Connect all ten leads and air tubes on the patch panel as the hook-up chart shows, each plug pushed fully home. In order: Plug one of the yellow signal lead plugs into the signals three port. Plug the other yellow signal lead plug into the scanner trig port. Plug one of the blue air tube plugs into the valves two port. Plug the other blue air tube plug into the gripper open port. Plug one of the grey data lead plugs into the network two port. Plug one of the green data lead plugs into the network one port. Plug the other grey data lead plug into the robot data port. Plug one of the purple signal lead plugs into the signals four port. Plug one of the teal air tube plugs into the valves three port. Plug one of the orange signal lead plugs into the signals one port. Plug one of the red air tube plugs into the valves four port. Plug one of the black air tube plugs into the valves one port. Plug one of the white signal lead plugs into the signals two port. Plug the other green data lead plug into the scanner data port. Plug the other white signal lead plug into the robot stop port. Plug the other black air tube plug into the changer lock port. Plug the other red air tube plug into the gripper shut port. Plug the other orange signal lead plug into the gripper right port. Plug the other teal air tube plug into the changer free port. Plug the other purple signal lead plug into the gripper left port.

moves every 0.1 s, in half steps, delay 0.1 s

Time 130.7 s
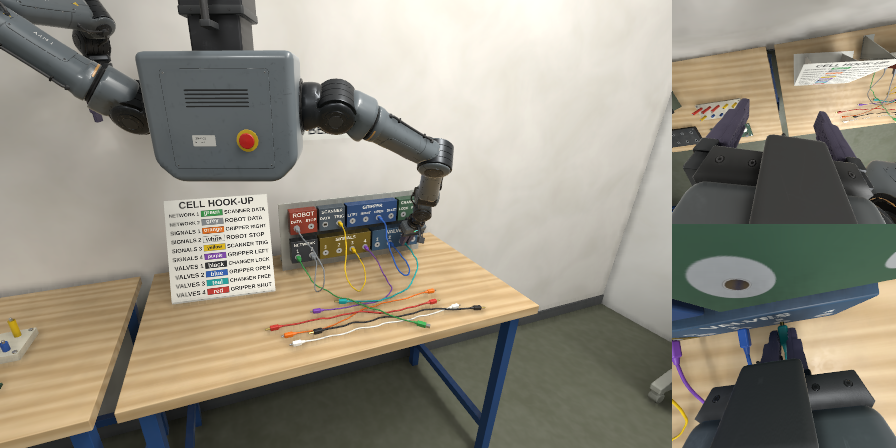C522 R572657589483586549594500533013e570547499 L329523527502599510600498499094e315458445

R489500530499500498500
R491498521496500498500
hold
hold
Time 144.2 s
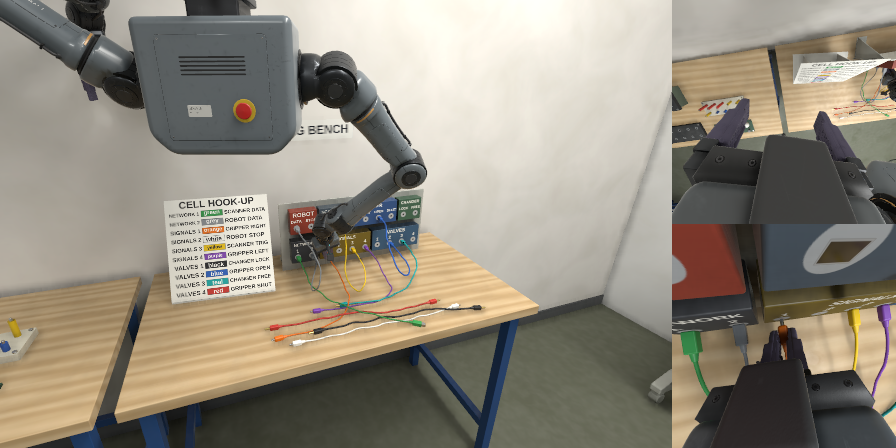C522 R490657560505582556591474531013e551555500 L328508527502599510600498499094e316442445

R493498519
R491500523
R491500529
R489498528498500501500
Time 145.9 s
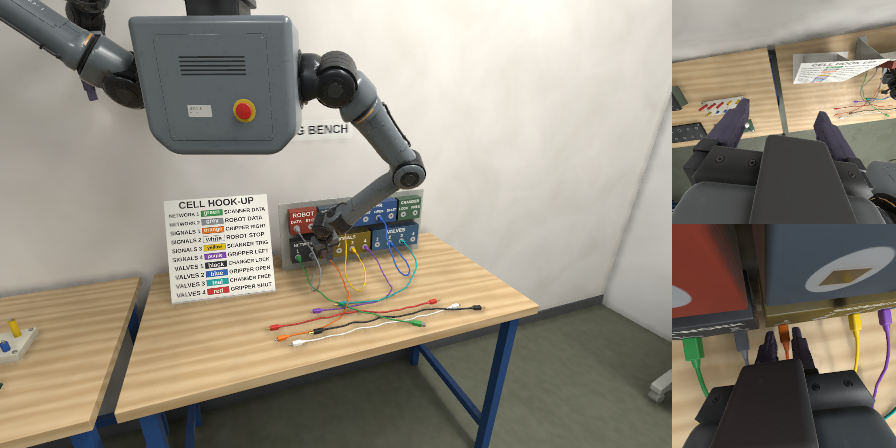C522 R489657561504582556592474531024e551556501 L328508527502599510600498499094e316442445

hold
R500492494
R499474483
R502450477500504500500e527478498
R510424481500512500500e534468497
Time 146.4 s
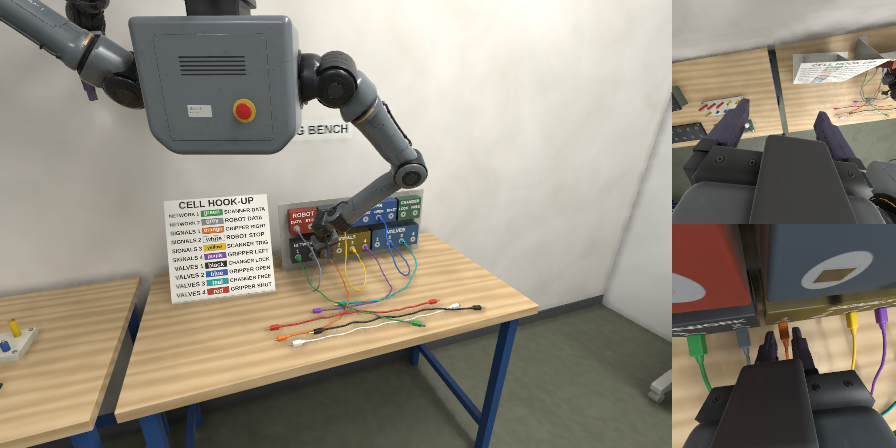C522 R489654560504582556592474531024e553555500 L328508527502599510600498499094e315442445

R516406491500516500500
R521400497500516500500
R527400501500518500500
R531400503500520500500
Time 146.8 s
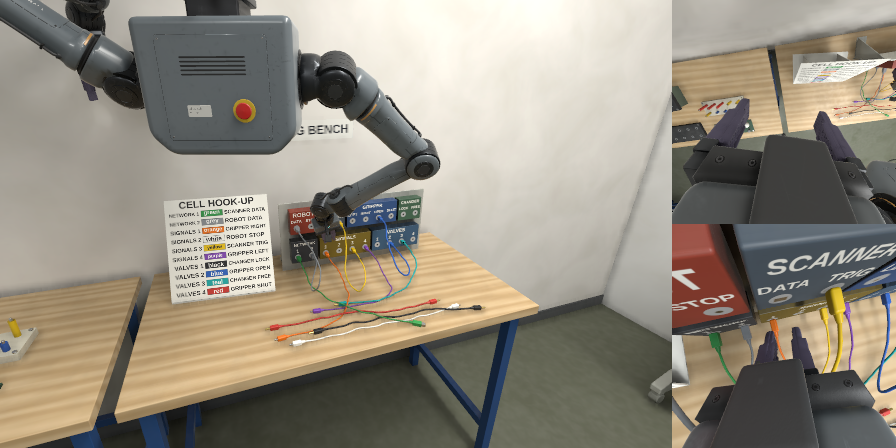C522 R492634557510583556594475521024e561547498 L328508527502599510600498499094e316442445

R535414501500520500500
R537434497500520500500
R537448495500520500500
R546460490500522503500
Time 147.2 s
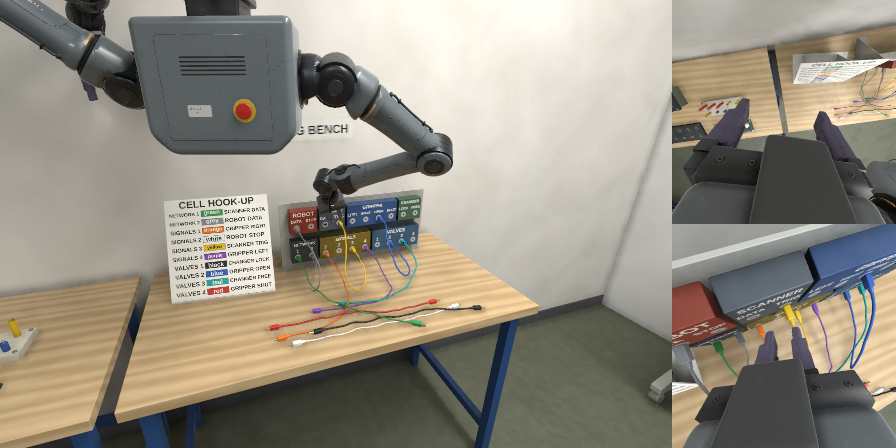C522 R500615557517583554597475507024e567543488 L329508527502599510600498499094e315442445

R567484477501528504500
R580510464501534507500e524468448
R584528463502534509500e530454464
R582540451503534510500e531446471
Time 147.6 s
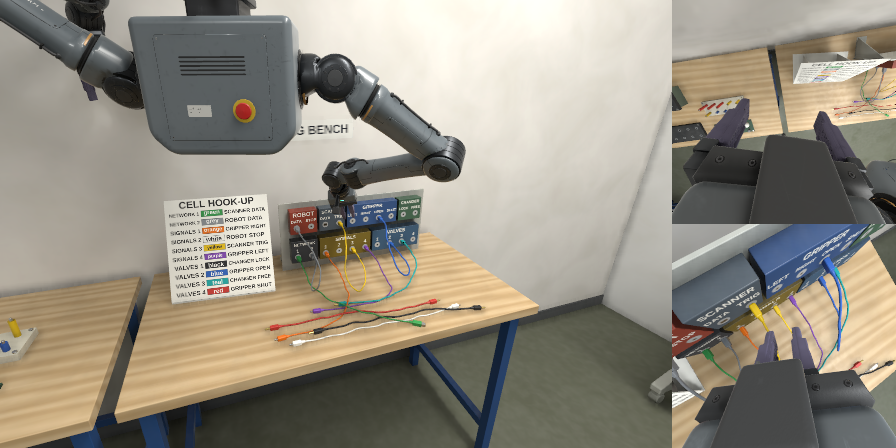C522 R513612551525583549597479487024e569542472 L328508527502599510600498499094e315442445

R581540444505536509500e529444475
R581538441505536509500e527442477
R581534441506534510500
R580532440505534509500
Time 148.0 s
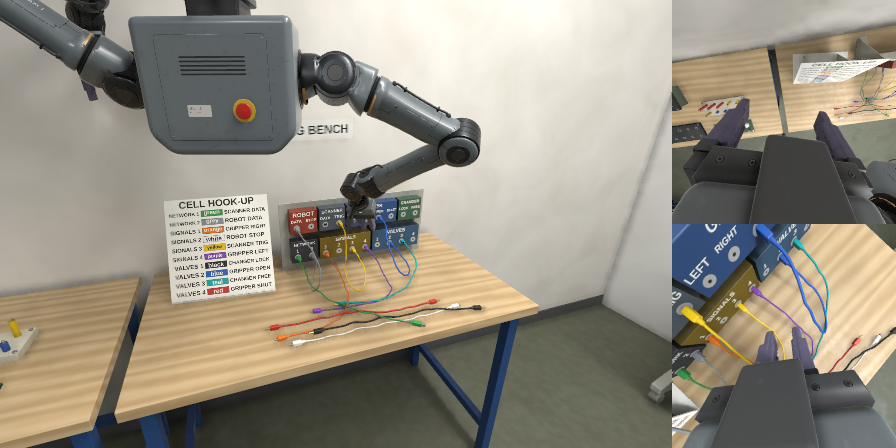C522 R531620540531584544591487461024e576530466 L328508527502599510600498499094e316442445

R579536441505534509500
R576544444506534508500
R574552445505534506500
R572558446504534505500
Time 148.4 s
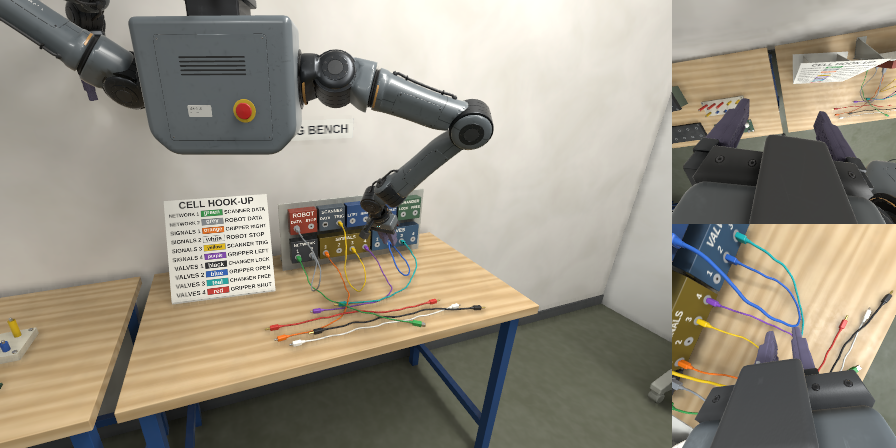C522 R549629527536585539578496438024e579520464 L329508527502599510600498499094e315442445

R571562450505534503500
R569564452503532503500
R569564449500532500500
R571562450500534500500
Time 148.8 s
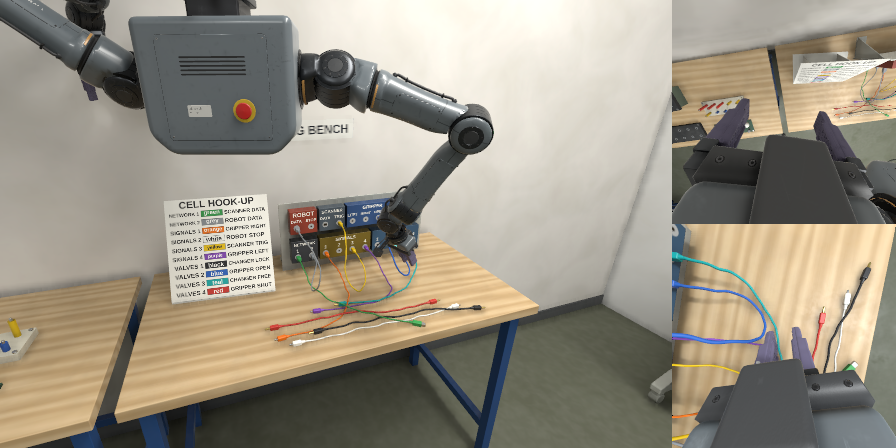C522 R565643516542585532560500420024e578523460 L328508527502599510600498499094e315442445

R565564450500532500500
R554560459500530500500e479540484
R533550474500522500500
R517536489500514500500
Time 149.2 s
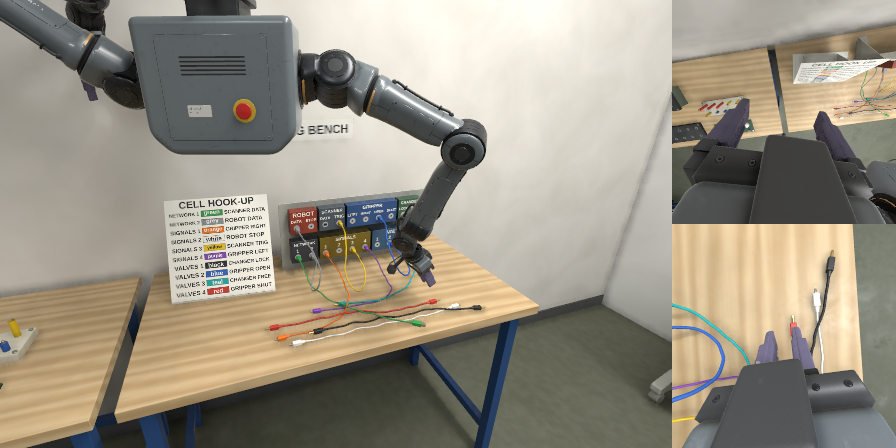C522 R580657506549585521538501407024e573532455 L328508527502599510600498499094e316442445

R506518495
R503506497
hold
hold
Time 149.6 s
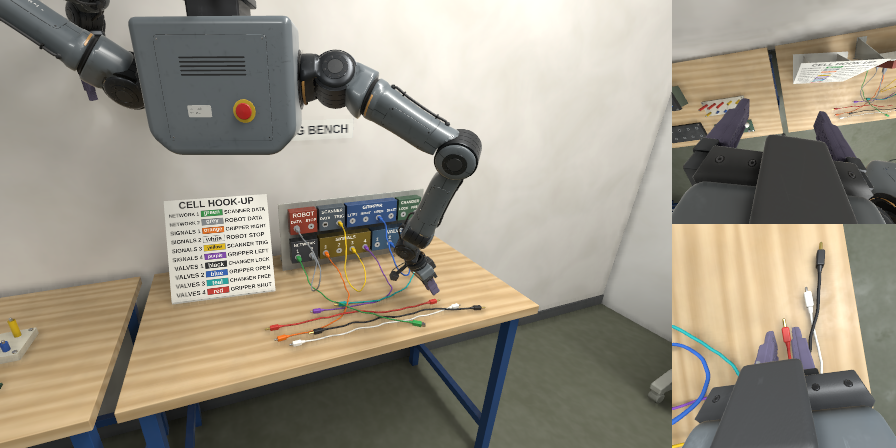C522 R582662504550585518532501405024e570536454 L328508527502599510600498499094e316442445

R498500501
hold
R500510500
R498534501497500500500
R498550501
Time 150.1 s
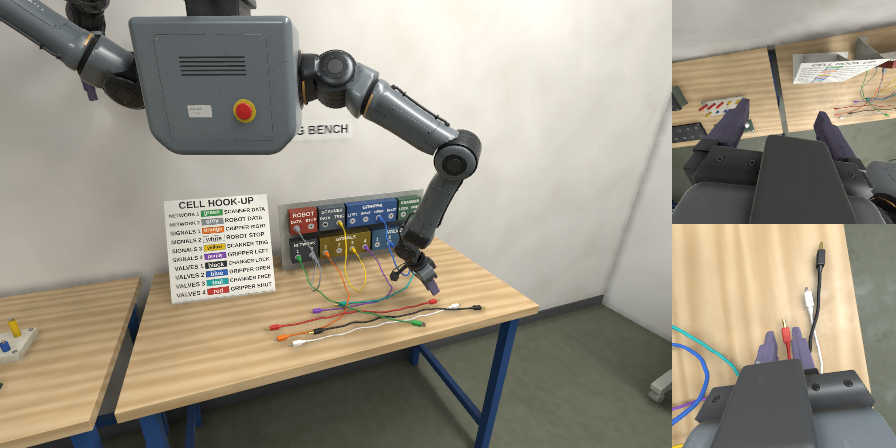C522 R582663504550585518532501405024e570537454 L329508527502599510600498499094e316442445

R498548501
R499536498
R500520500
R500508500
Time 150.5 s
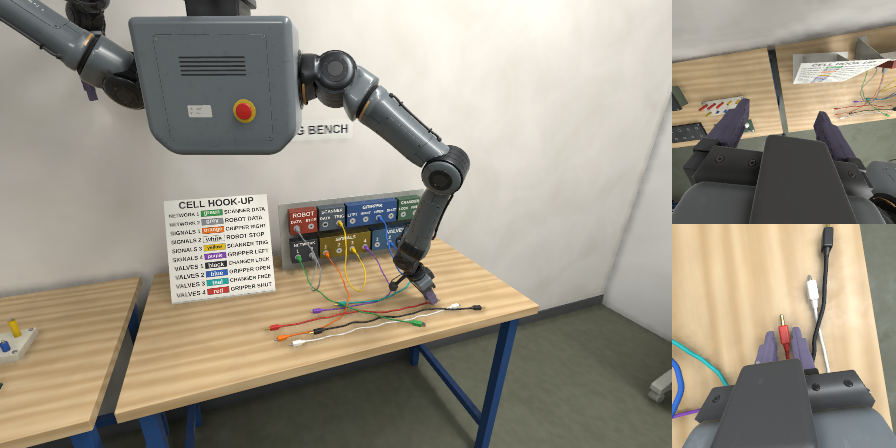C522 R582673504550585516532499405024e564546454 L328508527502599510600498499094e316442445

hold
hold
R499502498500500500476
hold
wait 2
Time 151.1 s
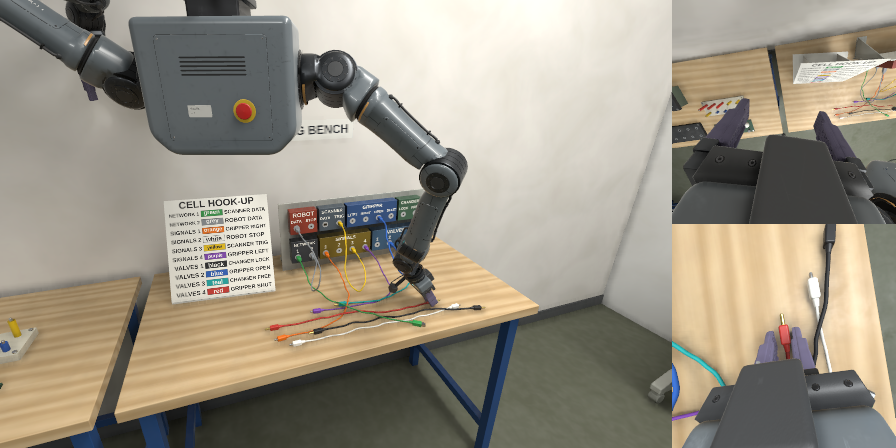C522 R582674504550585517532500405024e563547454 L328508527502599510600498499094e316442445

hold
hold
hold
hold
R501480502498494501500
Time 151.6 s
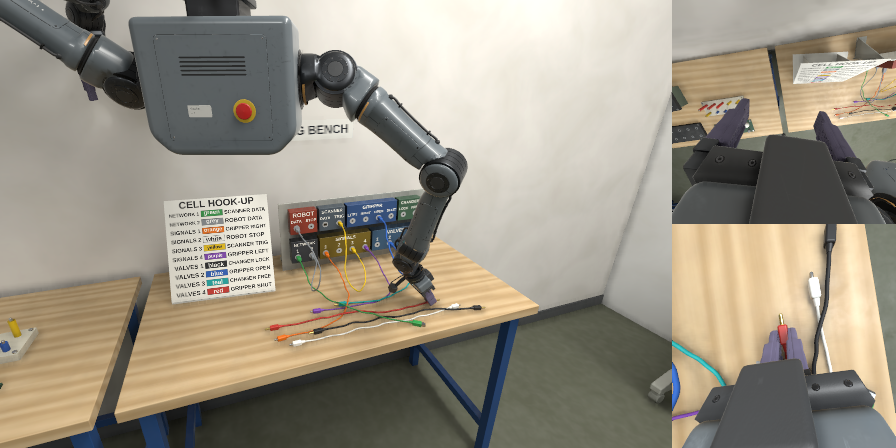C522 R582674505550585517532500405013e563547454 L328508527502599510600498499094e316442445

R504460507498484501500
R509450526500474500500e539448514
R508450540500468500500
R510454549499466498500 L500500500
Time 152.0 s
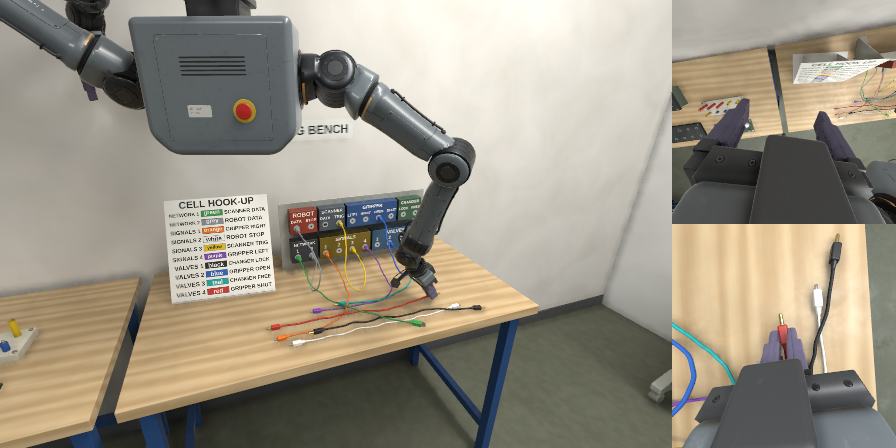C522 R582667507548585522543499410013e569540455 L328508527502599510600498499094e316442445

R510460549497464497500
R510464552493464495500
R510466552491466492500
R511466551491466489500
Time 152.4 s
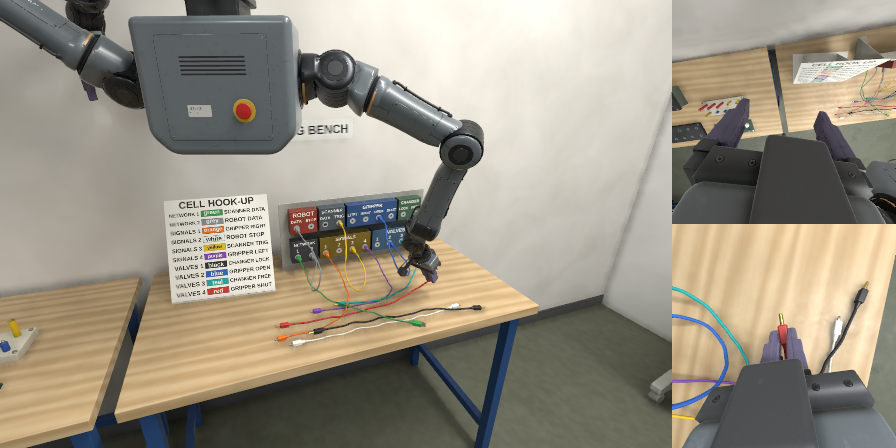C522 R584657518542585532566496425013e575531461 L328508527502599510600498499094e315442445

R509468548490466488500
R509468548488468486500
R506470547490468485500
R506470547491468484500
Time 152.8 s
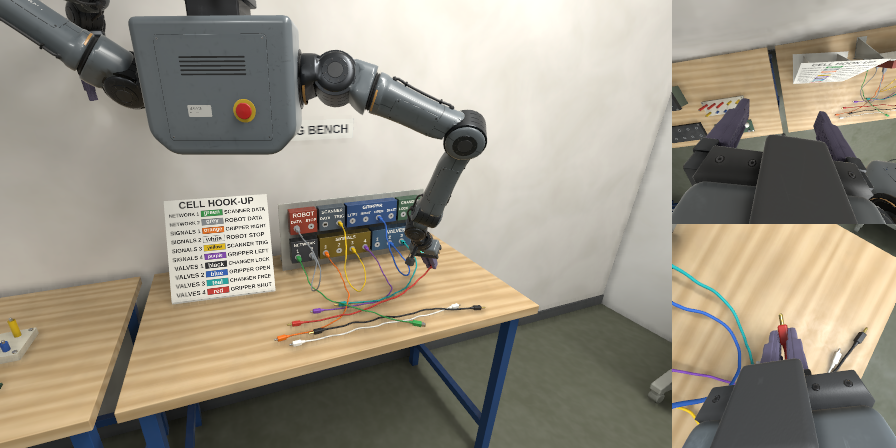C522 R587650529542584536582483445013e577526465 L328508527502599510600498499094e315442445

R508472546491468484500
R510470549493468482500
R511470551494468484500
R513470552496468485500
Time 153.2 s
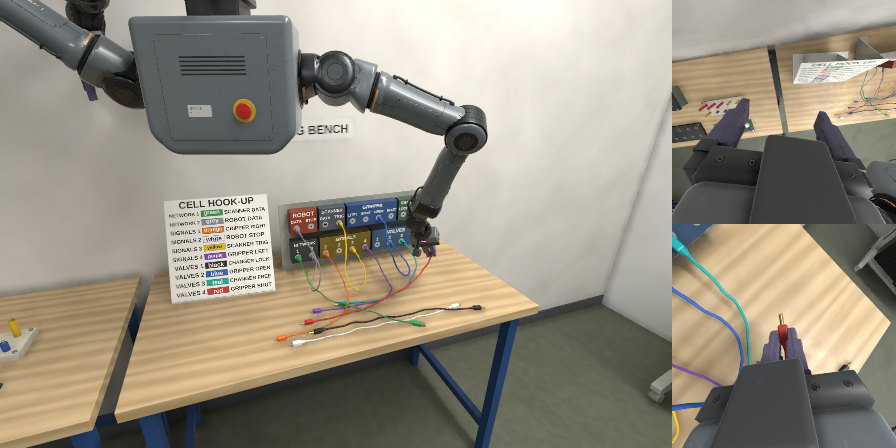C522 R588643539543581541590469468013e578524469 L328508527502599510600498499094e315442445

R516470552498466486500
R510472552498464488500
R503474553499464493500
R490478556502464496500
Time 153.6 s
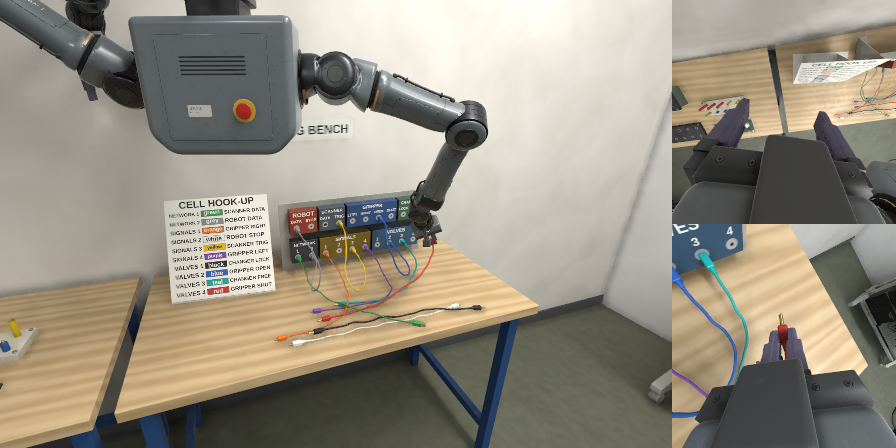C522 R591637551539577550591459493013e579521471 L328508527502599510600498499094e315442445

R480484557502464499500
R470502560500464500500
R472520566500466500500
R486546570500476500500
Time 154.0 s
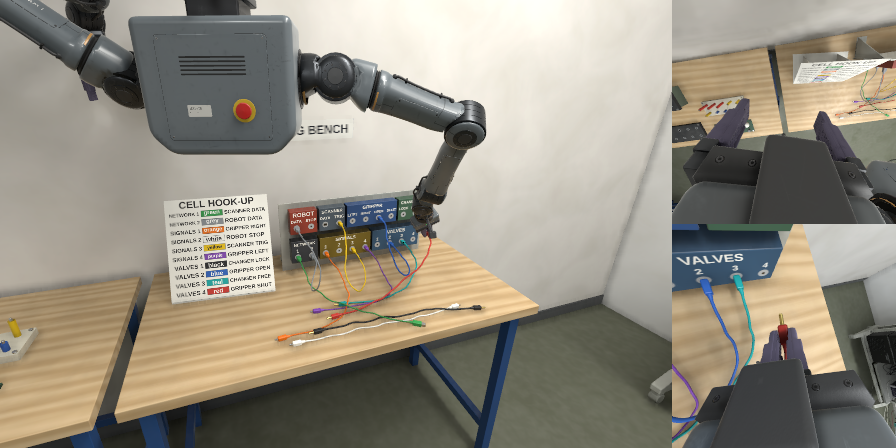C522 R587634564525576559589457518013e579523473 L329508527502599510600498499094e315442445

R503566571500488500500
R508574572
R512570566
R510556552500500500500
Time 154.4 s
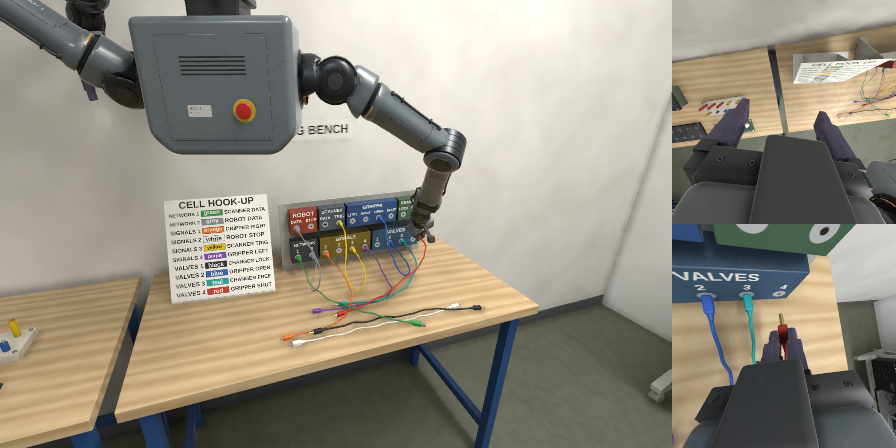C522 R586647580517576562586457528013e569541482 L328508527502599510600498499094e316442445

R507538536
R506520519
R502510506
hold
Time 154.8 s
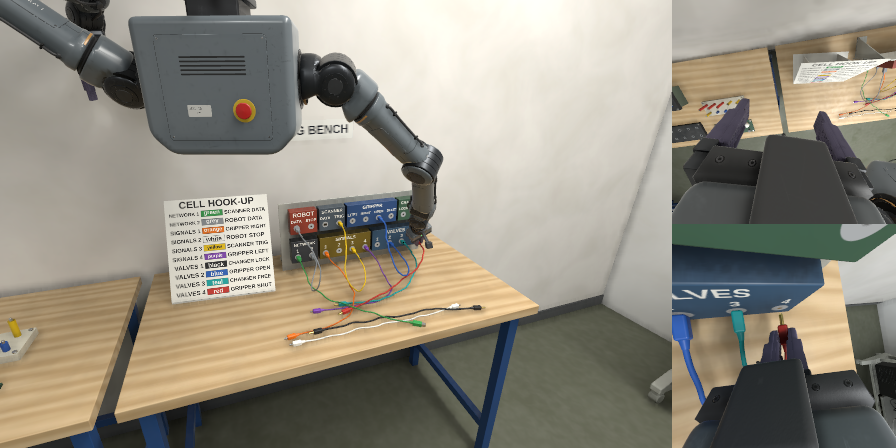C522 R587656589517576562586457529013e559551493 L328508527502599510600498500094e316442445

R500500500
hold
hold
hold
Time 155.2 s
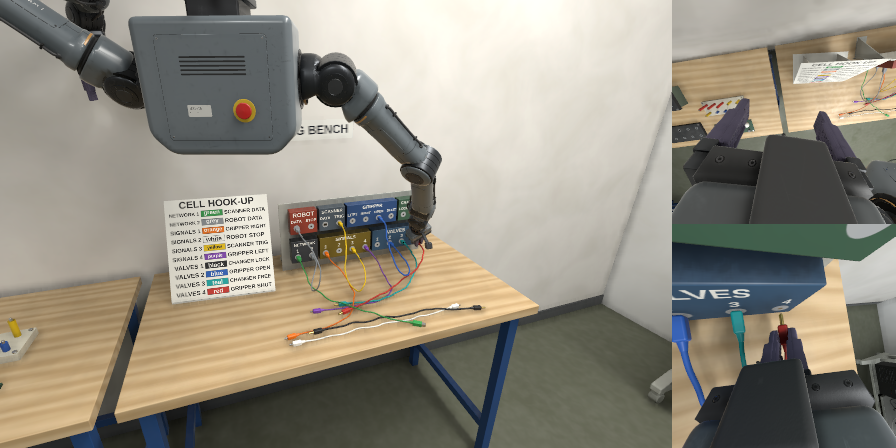C522 R587657589517576562586457528013e559551493 L328508527502599510600498499094e315442445

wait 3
R500500506497500500500
R498500510
R496498514
R496500514
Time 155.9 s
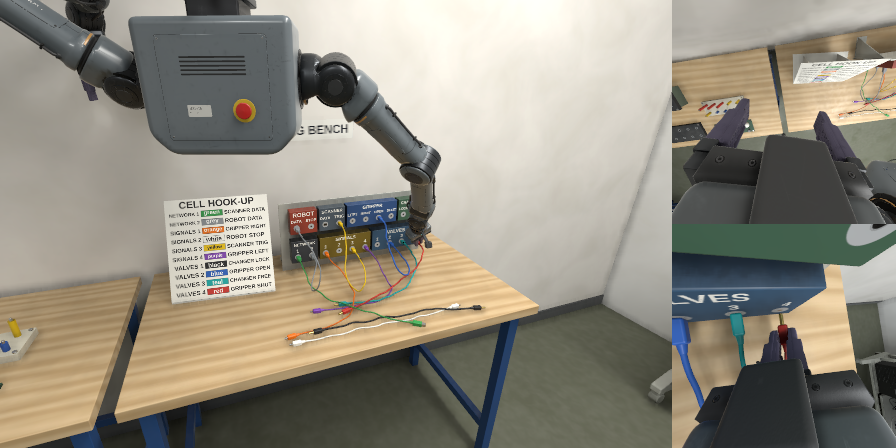C522 R587657590518577561586458529013e558551494 L328508527502599510600498499094e315442445

R496500514
R496500514
hold
hold
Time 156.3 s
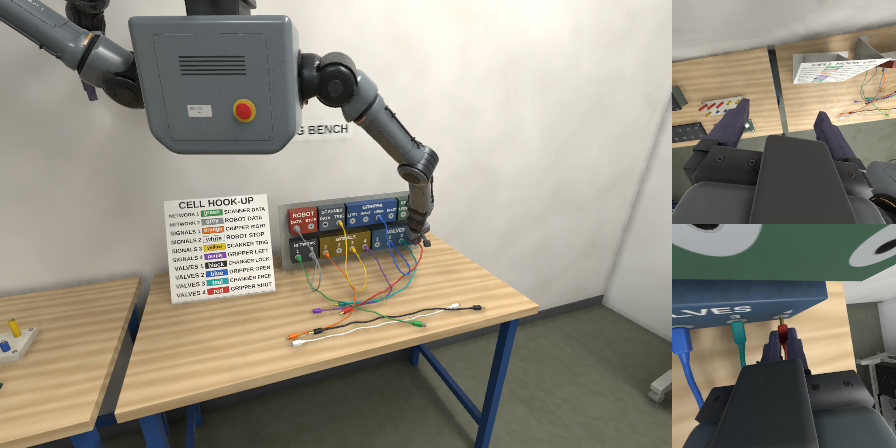C522 R586657592518577561586458529013e557551496 L329508527502599510600498499094e315442445

hold
R496500517
R492500525
R489500530500500500500
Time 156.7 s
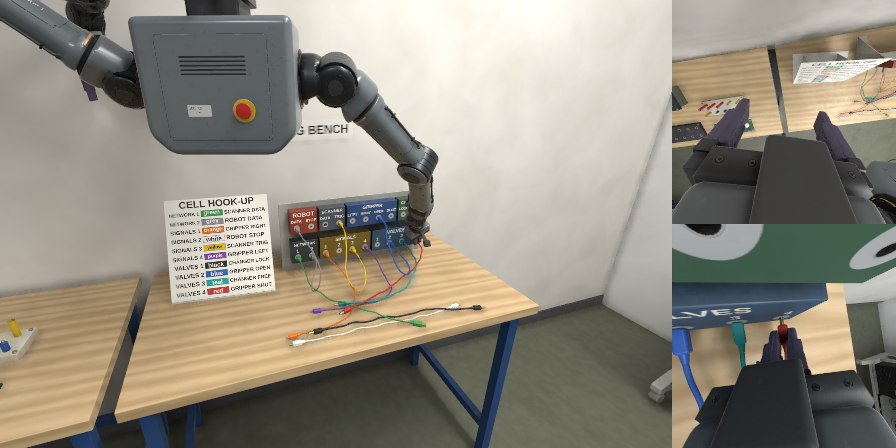C522 R586657592517577561586458529013e557552497 L329508527502599510600498499094e315442445

R489500530
R491500529497500500500
R493498522496502498500
R493498522497502500500
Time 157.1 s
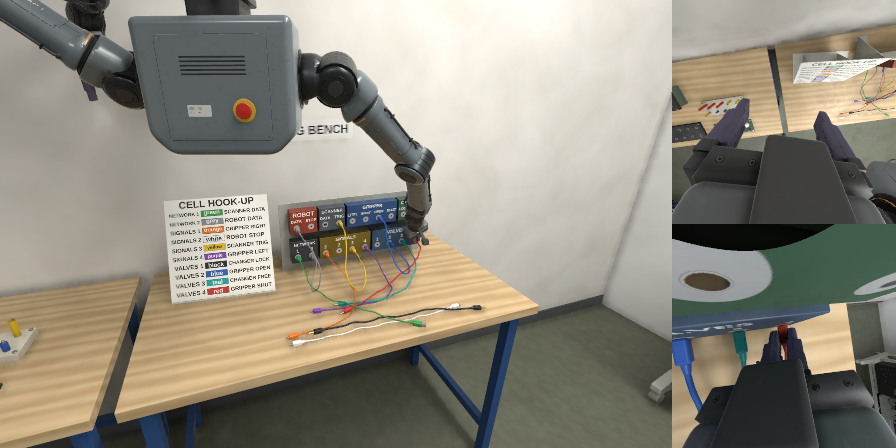C522 R586657595518578559586458529013e556552499 L329508527502599510600498499094e315442445

R493500519500500500500
R496500508506498500500
R502500499507498502500
R502500496504498502500
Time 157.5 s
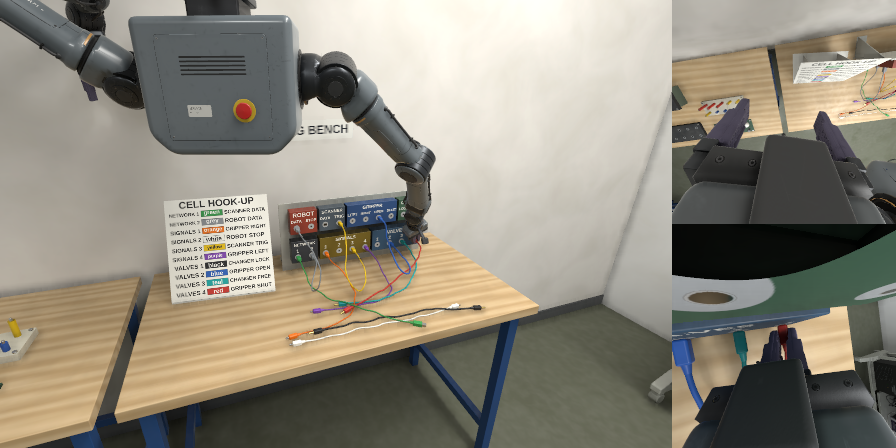C522 R586657595519578559586457529013e556552499 L329508527502599510600498499094e315442445

R500500497
hold
hold
R496500511
R494500521
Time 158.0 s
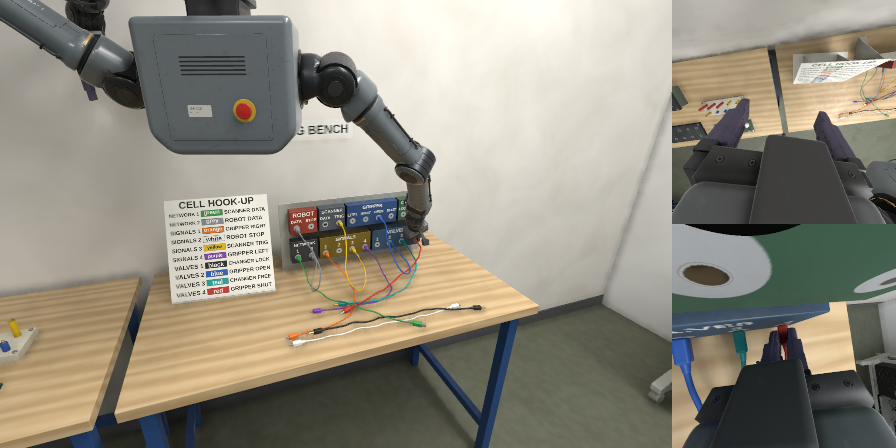C522 R586657595518578561586458529013e556552499 L328508527502599510600498500094e316442445

R494498521497500500500
R494498518496502498500
R498500510502500499500
R501500502507498502511
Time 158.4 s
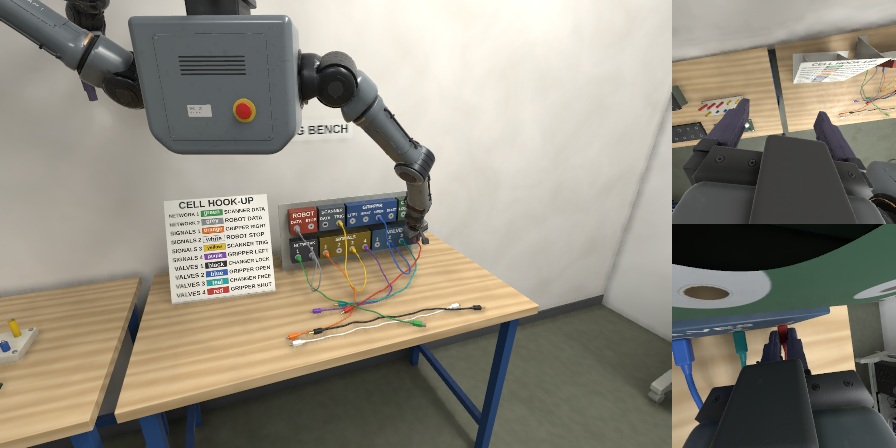C522 R586656595519579558586458530013e556552500 L329508527502599510600498499094e315442445

R501500502
hold
R500500503
hold
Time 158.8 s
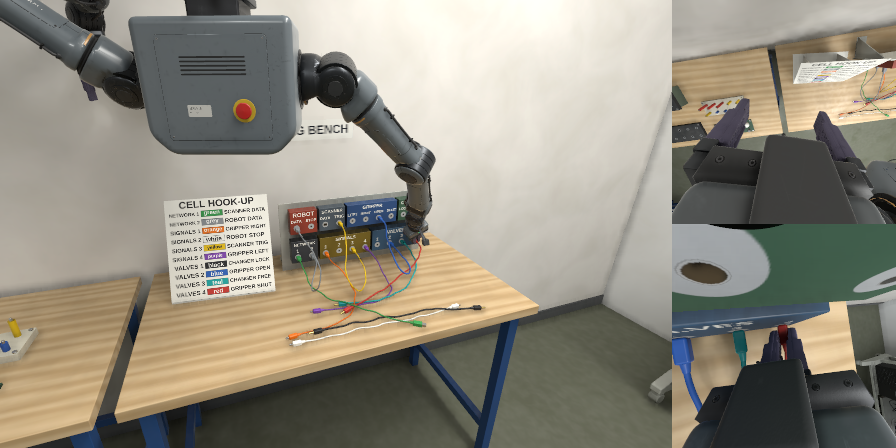C522 R586657595517577561586458529014e556552499 L328508527502599510600498500094e316442445

hold
R500496497
R498482486e527482477
R494466471
